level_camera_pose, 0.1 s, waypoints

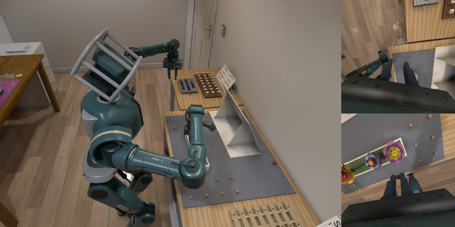R 119 818 741, -1 100 0, -1 0 -100, 13. L 24 723 1219, 0 100 0, 98 0 -20, 30. Base. Camera 1000, 1 64 77, 100 -2 0
R530704435499600500499500400013 L506681555500600500598500480030 B500500500

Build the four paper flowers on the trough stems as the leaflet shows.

R542700434500600500512500401000 L506681555501600500598499480030
